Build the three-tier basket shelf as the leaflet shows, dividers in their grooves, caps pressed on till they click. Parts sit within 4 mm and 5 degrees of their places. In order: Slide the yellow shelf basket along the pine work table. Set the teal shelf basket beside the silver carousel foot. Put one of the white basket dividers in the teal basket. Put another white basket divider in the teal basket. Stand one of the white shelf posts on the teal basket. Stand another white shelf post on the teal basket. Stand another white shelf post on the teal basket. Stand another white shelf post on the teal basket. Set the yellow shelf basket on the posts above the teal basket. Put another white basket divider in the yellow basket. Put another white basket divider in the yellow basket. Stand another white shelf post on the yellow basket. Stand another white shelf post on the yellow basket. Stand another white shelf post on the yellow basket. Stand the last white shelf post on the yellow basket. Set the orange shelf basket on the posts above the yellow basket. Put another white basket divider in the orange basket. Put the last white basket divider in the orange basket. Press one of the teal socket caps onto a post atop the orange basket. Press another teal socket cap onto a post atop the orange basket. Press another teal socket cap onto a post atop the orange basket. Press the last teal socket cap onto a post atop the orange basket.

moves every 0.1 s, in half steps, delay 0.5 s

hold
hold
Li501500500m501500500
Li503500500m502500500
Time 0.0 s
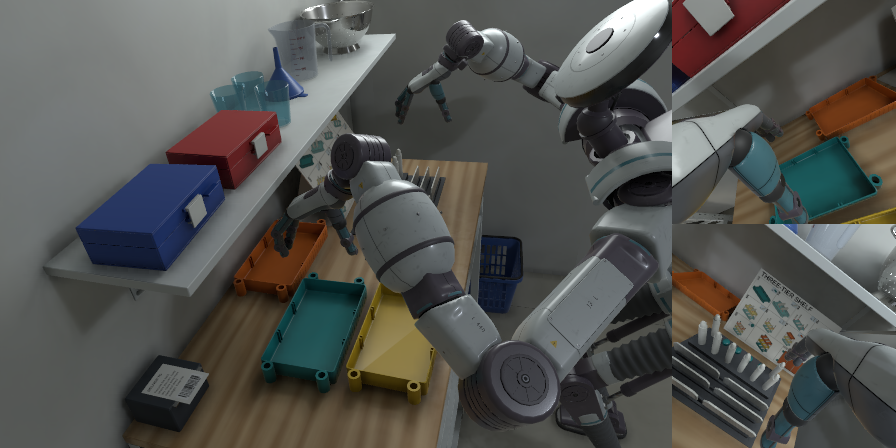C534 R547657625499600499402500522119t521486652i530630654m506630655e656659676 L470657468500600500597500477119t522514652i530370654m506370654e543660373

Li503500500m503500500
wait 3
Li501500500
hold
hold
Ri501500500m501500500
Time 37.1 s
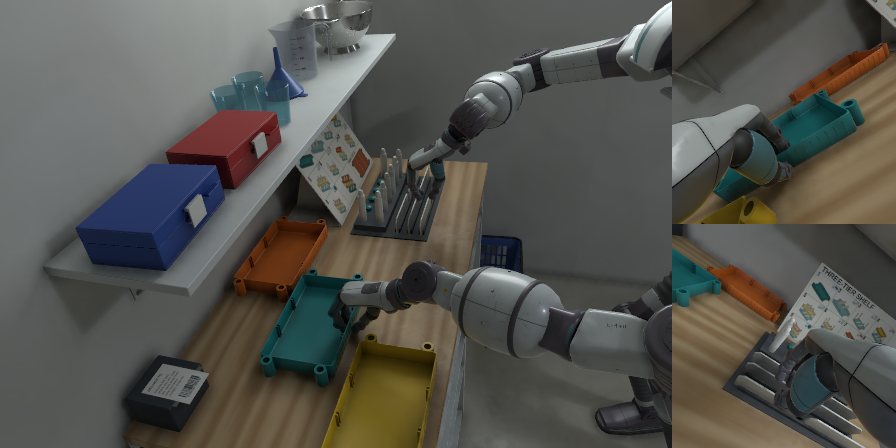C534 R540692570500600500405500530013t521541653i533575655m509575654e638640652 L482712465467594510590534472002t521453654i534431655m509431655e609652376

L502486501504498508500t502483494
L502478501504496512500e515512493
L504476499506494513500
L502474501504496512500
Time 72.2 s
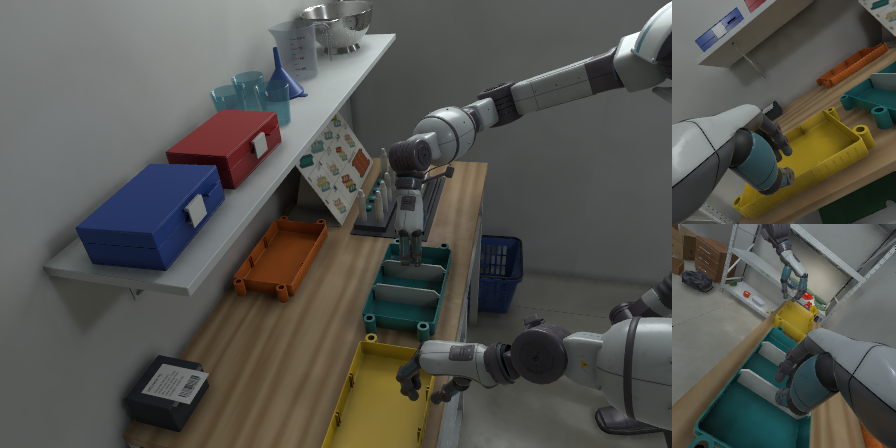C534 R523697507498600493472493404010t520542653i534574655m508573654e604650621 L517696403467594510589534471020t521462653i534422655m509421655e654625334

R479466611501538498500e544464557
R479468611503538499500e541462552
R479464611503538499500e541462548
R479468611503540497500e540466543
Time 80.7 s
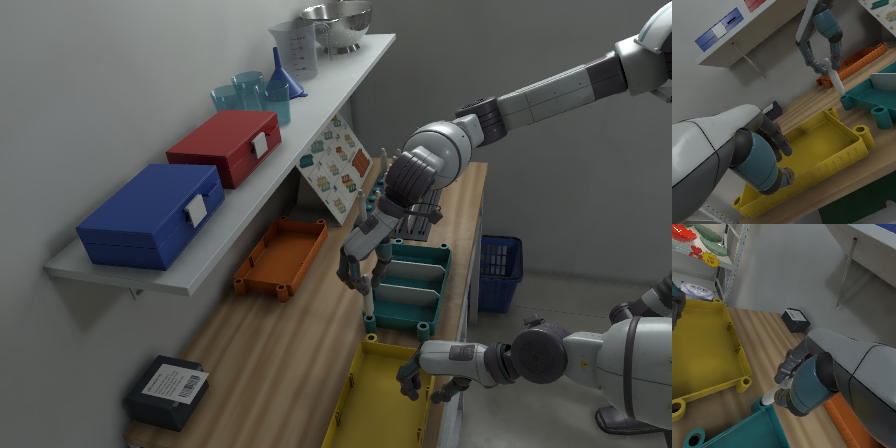C534 R494682464496600501407497463009t522542653i534570654m508574654e579644572 L517696403467594510589534471020t521462653i534422655m509421655e654625334

R500520500
R500522500t499522492i498492497m500484492
R500522500
R500520500
R500512500
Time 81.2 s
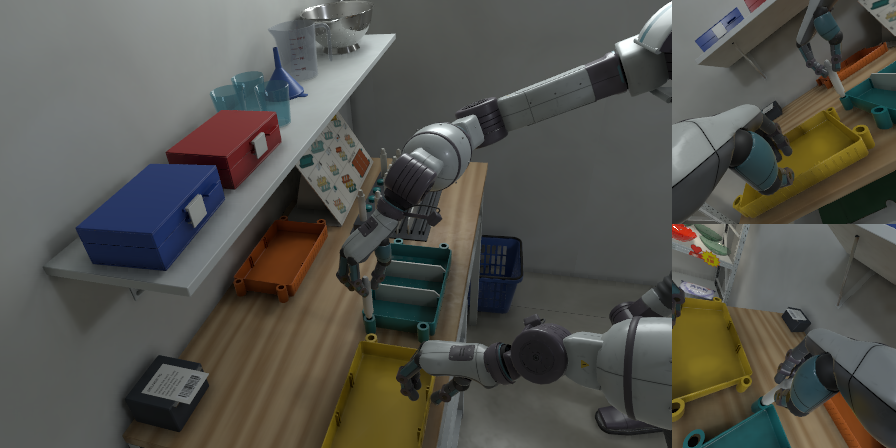C534 R494684464496600501407497463009t522542653i534570654m508574654e579645572 L517696403467594510590534471020t521462653i534422655m509421655e654625334

hold
hold
hold
Rt499512497i499496499m499492497
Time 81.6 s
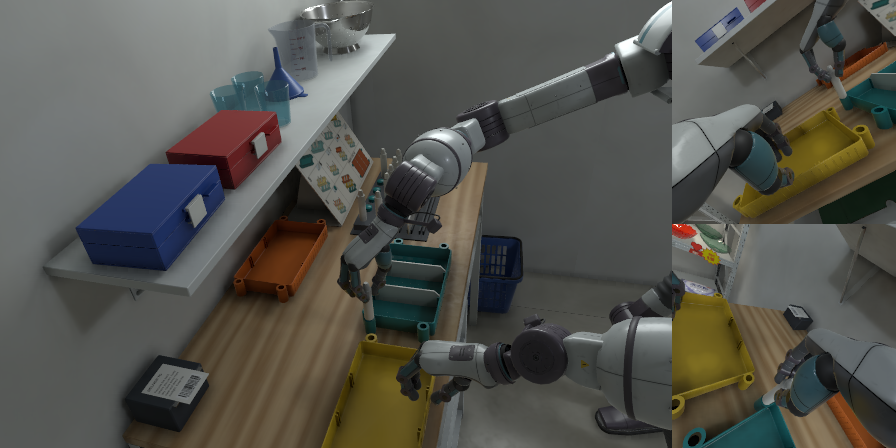C534 R494688464496600501407497463010t522542653i534570654m510575654e580647572 L517696403467594510590534471020t521462653i534422655m509421655e654625334

R500502500t501500500i500500501m500499500
Rt500499500i500501500m500501500
hold
R500502500t500500499i500501499m500501499
R499496502t500500499i500502500
R500486500t500496500i500506500m500504500
R500472500t500491500i500513500m500509500
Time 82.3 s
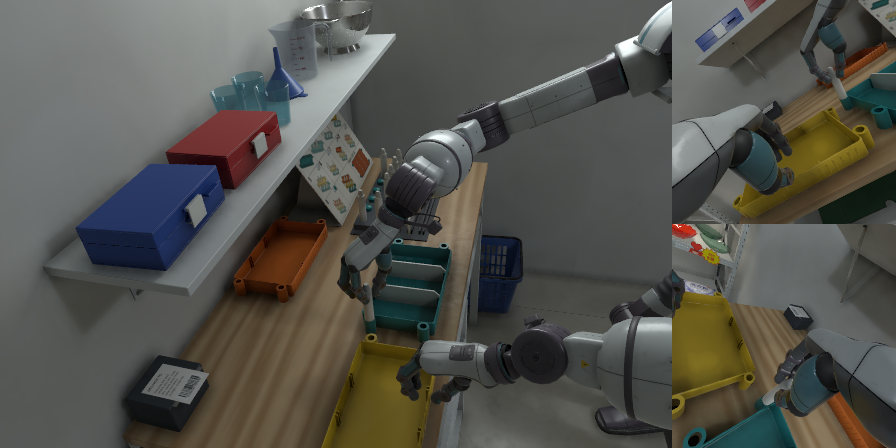C534 R494688464496600501407497463013t522540653i534571655m509576655e580647572 L517696403467594510589534471020t521462653i534422655m509421655e654625334

R500456500t500491500i500512500m500509500
R501446503t500495500i500507500m500504500e489472507
R502446513500498500500e492470516
R502452530
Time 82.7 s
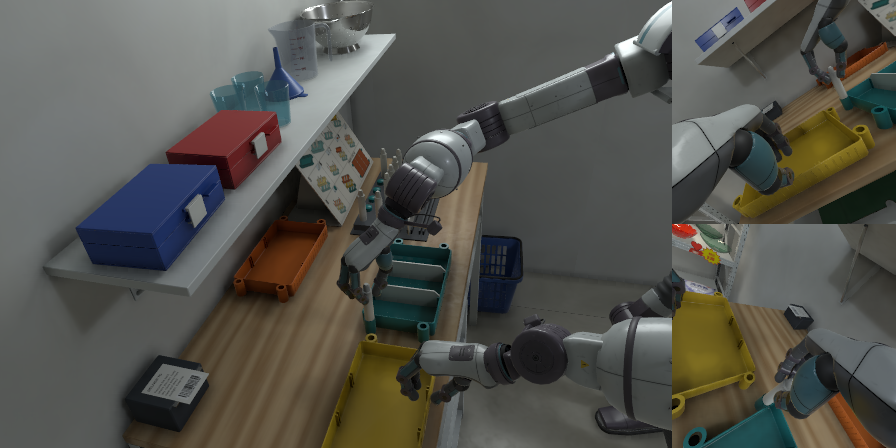C534 R494687464496600501407497463017t522538653i534574654m509578654e580647572 L517697403467594510590534471020t521462653i534422655m509421655e654625334

R503470560499494497500
R507492585499492497500
R510506607501490498500e528502596
R513506616501490498500e535498603
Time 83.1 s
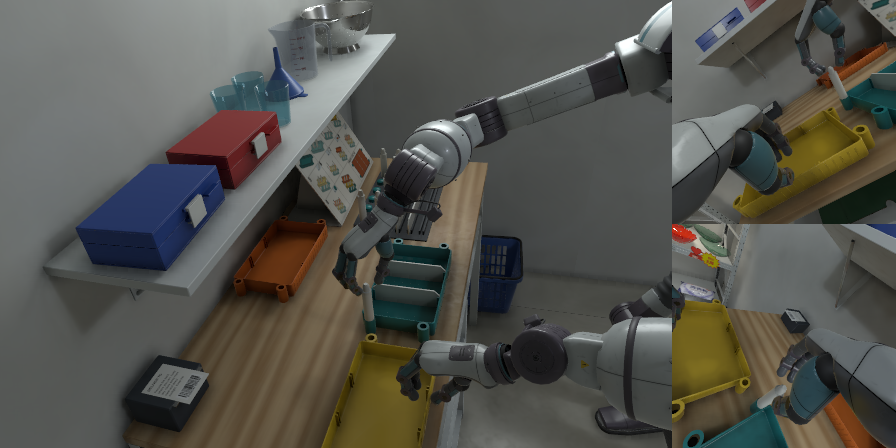C534 R494678464496600500407496462034t521531653i534585654m509585654e578642573 L517697403467594510590534471020t521462653i534422655m509421655e654625334

R512502620501490498500e540496605
R514502619499488497500e544496600
R514504619499488496500e547494597
R512506620499488496500e549492591
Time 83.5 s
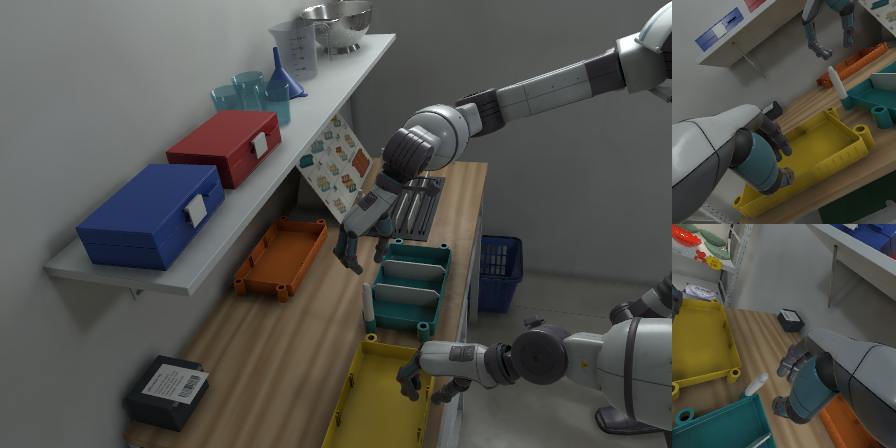C534 R495674479496600500409497458034t521531653i534585654m509585654e582641587 L517697403467594510589534471020t521462653i534422655m509421655e654625334

R512504620501490496500e550490587
R512504620501490498500e554488584
R514504619501488498500
R512504620499488496500
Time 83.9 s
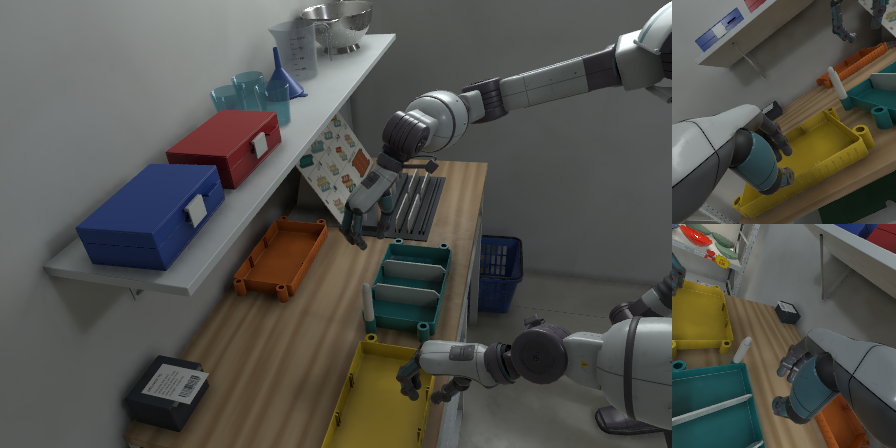C534 R498675503497600500413497451034t521531653i534585654m509585654e590640607 L517696403467594510589534471020t521462653i534422655m509421655e654625334

R512502618499488496500
R512504618499490496500
R512502618501490498500e555478561
R513500616501490498500e553476556
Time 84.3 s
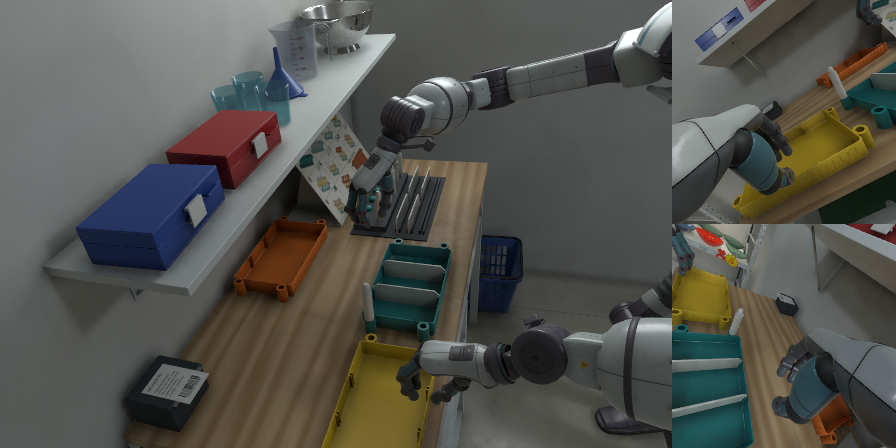C534 R501675527498600500417498444034t521531653i534585654m509585654e601638624 L517696403467594510589534471020t521462653i534422655m509421655e654625334

R511500603501490498500e546480545
R509504584501492498500
R505512554
R502520530501498498500
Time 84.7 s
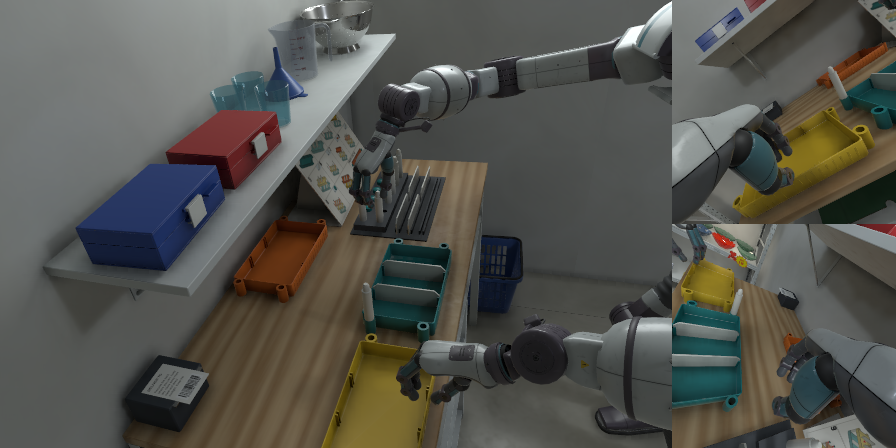C534 R504676551499600500422499438034t521531653i534585654m509585654e613635637 L517697403467594510589534471020t521462653i534422655m509421655e654625334

R501516511
hold
hold
hold
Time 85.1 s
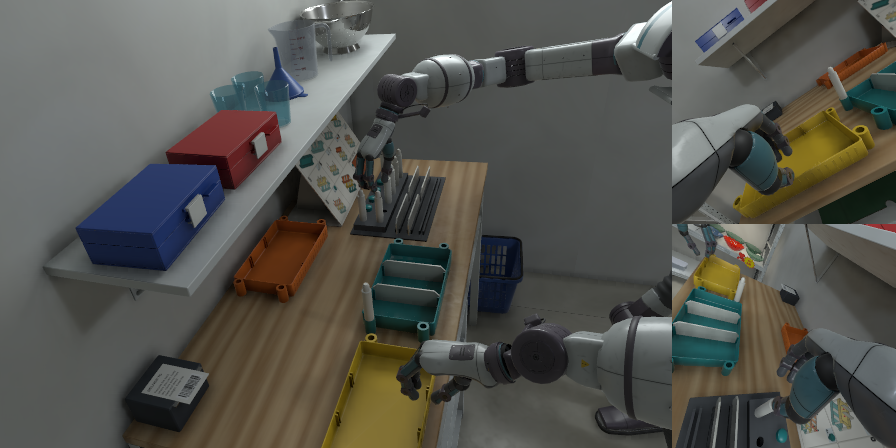C534 R506676568499600500425499434034t521531653i534585654m509585654e621633645 L517696403467594510589534471020t521462653i534422655m509421655e654625334

R500514500
R500526500
R500538500
R500538500
R500540500
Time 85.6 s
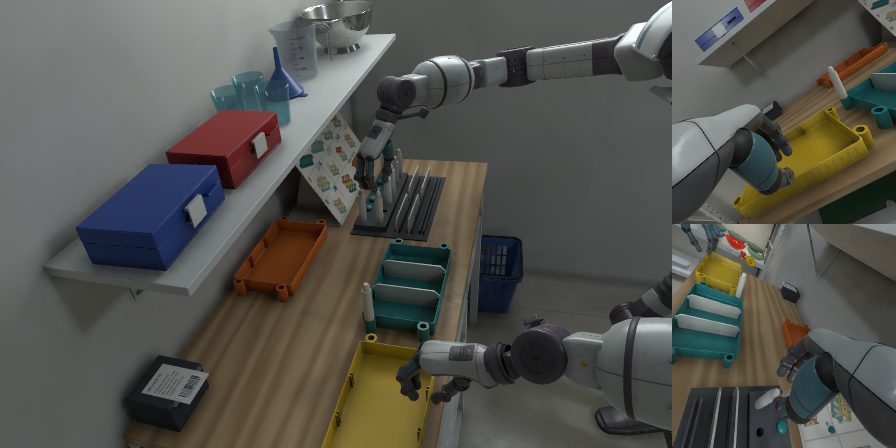C534 R506678569500600500425500433034t521531653i534585654m509585654e622633645 L517696403467594510589534471020t521462653i534422655m509421655e654625334

R500536500t500501500m500498500
R500532500t500504500i500496500m500495500
R502526501
R502516501t500503500m500495500
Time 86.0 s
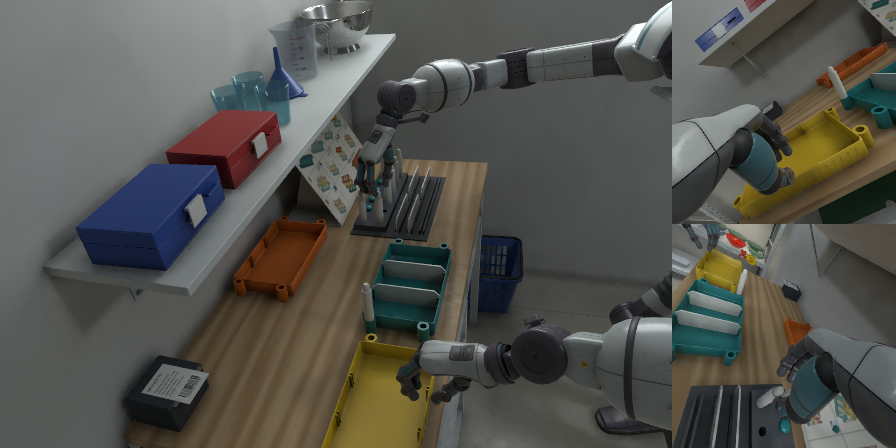C534 R506684569500600500426500433034t521531653i534585654m509585654e622636644 L517696403467594510590534471020t521462653i534422655m509421655e654625334

Rt500503500i500496500m500495500
Rm500495500
Rt500503500i500496500m500495500
Rt500503500i500496500m500495500
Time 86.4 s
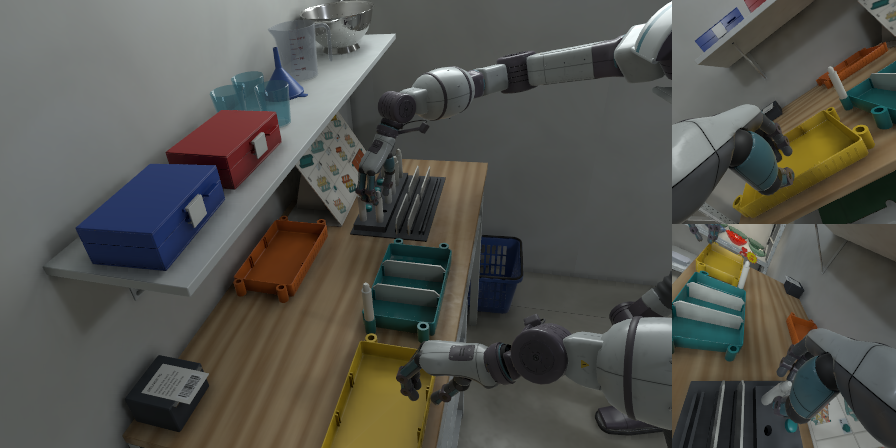C534 R506691569500600500425500433029t522533653i534583654m509582654e623638644 L517696403467594510589534471020t521462653i534422655m509421655e654625334

Rt500503500i500496500m500495500
Rt500498500i500496500m500500499
Ri500496500m500501499
R500492500i500496500
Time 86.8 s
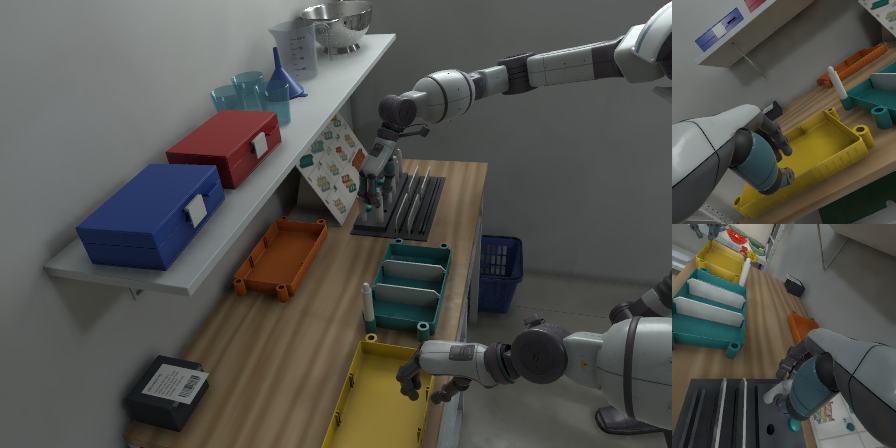C534 R506692569500600500425500433020t522536653i534578654m509576654e623638644 L517696403467594510589534471020t521462653i534422655m509421655e654625334

R500480500i500496500
R498470499i500496500e497484503
R500470500i500496500e496480505
R499472502i500495500e497486503
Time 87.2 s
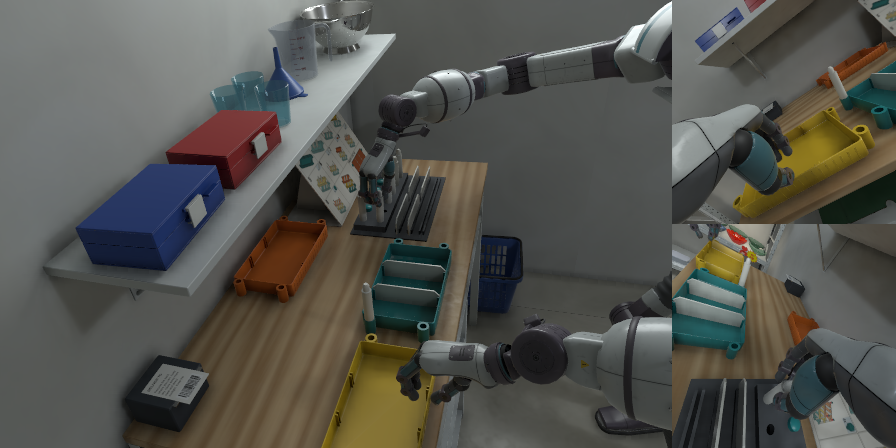C534 R506692569500600500425500433017t522536653i534573654m510574654e623638644 L517696403467594510589534471020t521462653i534422655m509421655e654625334

R499476502t500505499i499499499m499498499
Rt501515497i498495498m499493498
R500494500t500503500i500499500m500498500
Rt499501501m500498501
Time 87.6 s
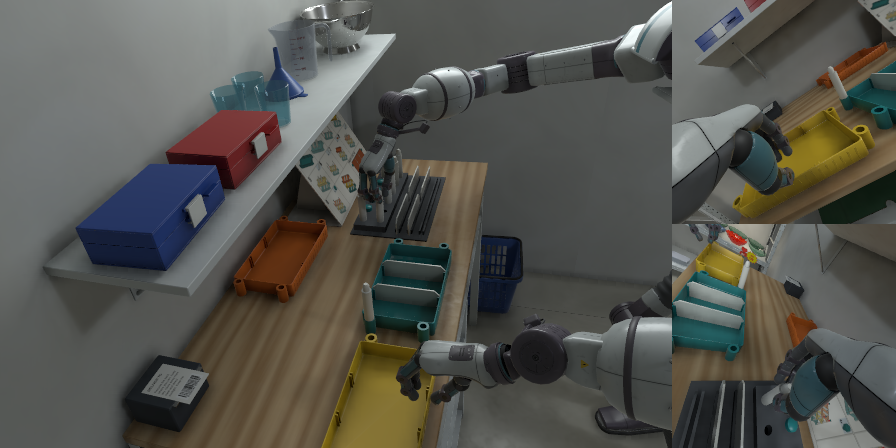C534 R506688569500600500425500433016t522535653i534569654m510574654e622636644 L517696403467594510589534471020t521462653i534422655m509421655e654625334

Rt499499502m500498502
Rt500502501
Rt500505500m500495500
Rt500499500i500510500m500506500
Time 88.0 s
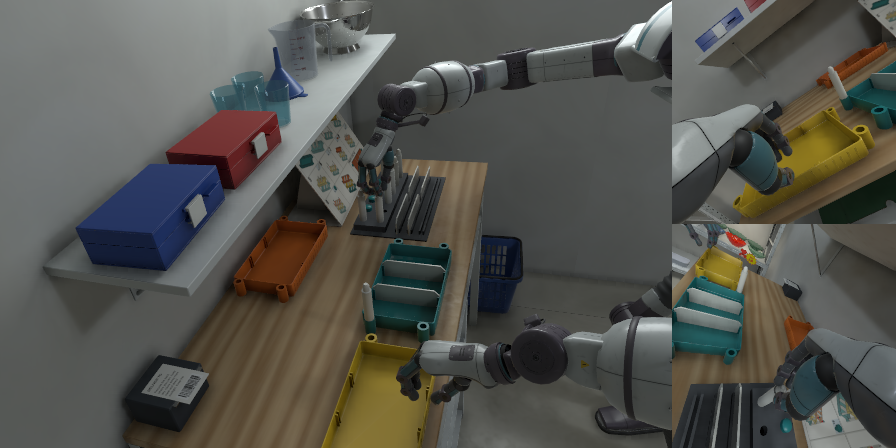C534 R506684570500600500425500433003t522544651i533564653m509570653e622635645 L517696403467594510589534471020t521462653i534422655m509421655e654625334

Rt500494500i500514500m500511500
Rt500490500i500515501m500514500
Rt500489500i500512501m500512500
hold
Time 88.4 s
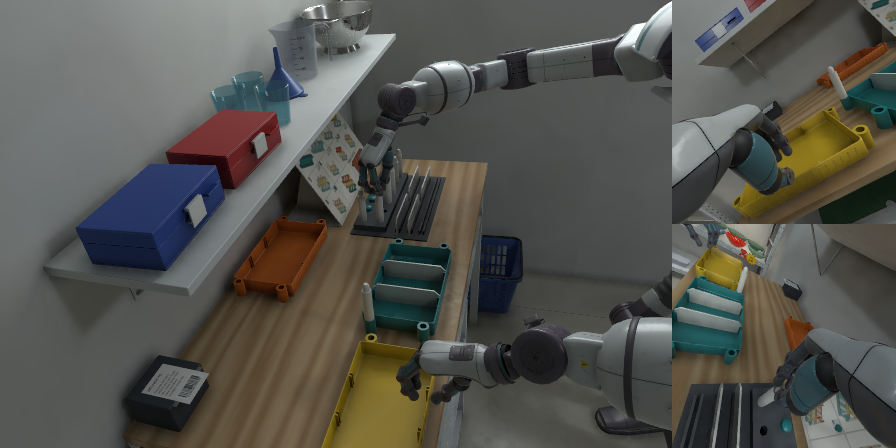C534 R506684570500600500425500433003t522543653i534564654m509568655e622635645 L517696403467594510589534471020t521462653i534422655m509421655e654625334

hold
hold
hold
hold
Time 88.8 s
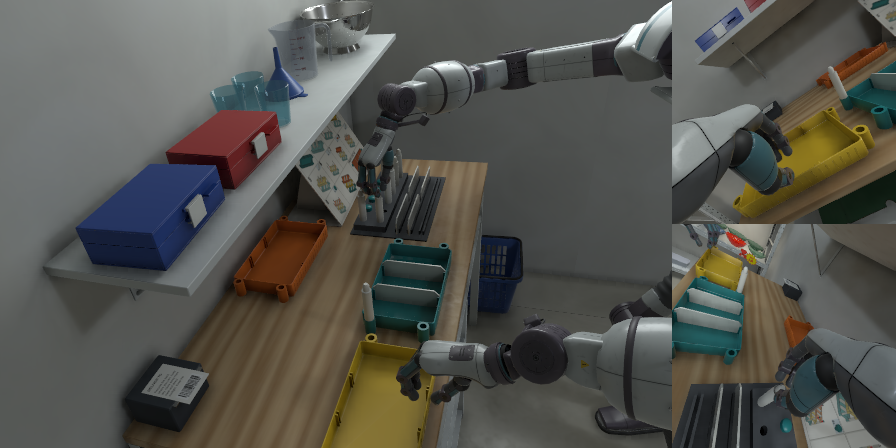C534 R506684570500600500425500433022t522537653i534579655m509580655e622635645 L517696403467594510589534471020t521462653i534422655m509421655e654625334

hold
R500488500
R500474500
R500462500
R501464498
R501484498
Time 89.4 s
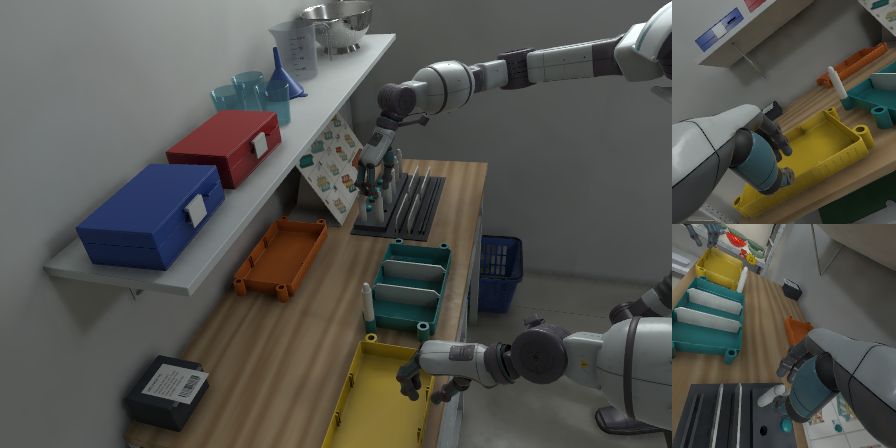C534 R506684570500600500425500433033t521531653i534584655m509585655e622635645 L517696403467594510589534471020t521462653i534422655m509421655e654625334

R500506500
R500514500
hold
hold
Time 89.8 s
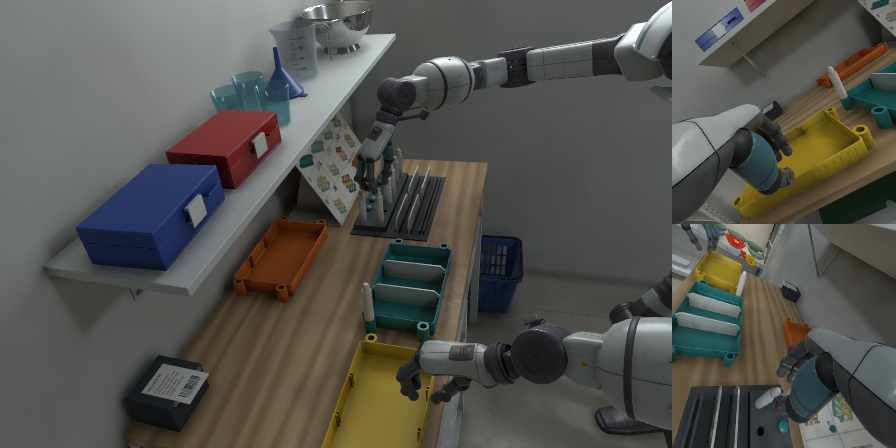C534 R506678570500600500425500433033t521531653i534584655m509585655e622633645 L517696403467594510589534471020t521462653i534422655m509421655e654625334

R500500500
hold
R500508500
R500518500
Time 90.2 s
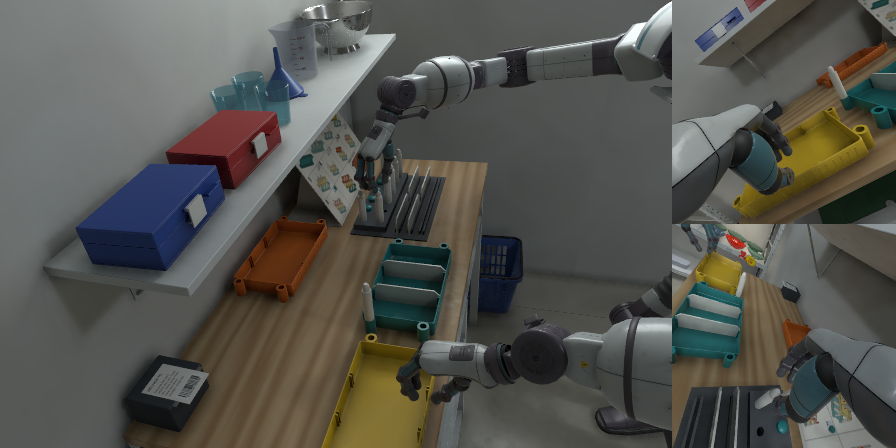C534 R506679569500600500425500433033t521531653i534584655m509585655e622633645 L517696403467594510589534471020t521462653i534422655m509421655e654625334

R502530501
R500536500
R500540500
R500538500
R501534503t500504500i500494500m500496500
R499528502t500506500i500493500m500495500e502502501
